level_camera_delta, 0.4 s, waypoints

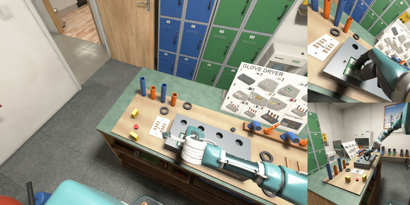R 155 637 269, -2 100 6, 42 -4 90, 7, tips 15 35 123, 23 56 126, 6 57 125, -10 43 56, -22 42 51. Base. Camera 732, 0 79 62, 100 0 0

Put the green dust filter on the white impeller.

R499510501496500499493t503517494i498488496m499491496r500500500l500500500 B500500500
